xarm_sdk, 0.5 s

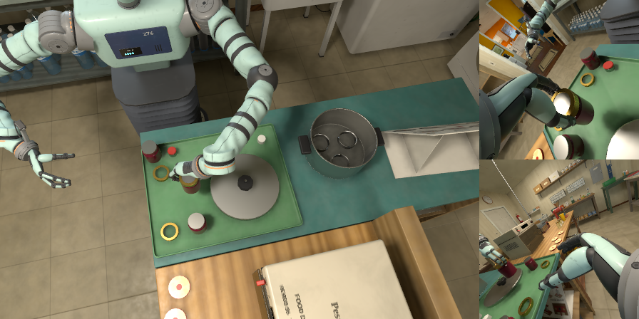R 461 -261 191, 14 95 -28, 99 -14 0, 71, tips 13 0 106, 18 82 106, 3 84 105. L 550 80 177, 1 -1 -100, 26 97 0, 51, tips 12 -7 105, 18 -71 105, 3 -71 105. Base. Camera 896 135 1085, -38 11 -92, 20 98 3
right.set_servo_cartesian([460.8, -261.3, 190.7, -179.8, -73.9, 81.5])
right.set_gripper_position(748)
right.move_thumb(12.8, -0.5, 105.9)
right.move_index(17.7, 81.6, 106.3)
right.move_middle(3.5, 84.4, 105.4)
left.set_servo_cartesian([549.8, 79.9, 177.4, -179.8, 0.6, 165.1])
left.set_gripper_position(542)
left.move_thumb(11.8, -7.0, 104.5)
left.move_index(17.7, -70.9, 105.4)
left.move_middle(2.6, -70.9, 105.2)
base.move(0.0, 0.0, 0.0)

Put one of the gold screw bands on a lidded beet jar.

right.set_servo_cartesian([469.8, -228.2, 189.7, -180.1, -74.2, 83.3])
right.set_gripper_position(824)
right.move_thumb(12.8, -6.1, 105.0)
right.move_index(17.7, 84.5, 105.2)
right.move_middle(3.4, 84.6, 105.7)
left.set_servo_cartesian([535.3, 92.0, 203.4, -179.9, 0.4, 205.9])
left.set_gripper_position(388)
left.move_thumb(13.7, -27.3, 102.6)
left.move_index(16.6, -58.2, 104.5)
left.move_middle(3.1, -63.9, 104.2)
base.move(0.0, -0.2, 0.0)
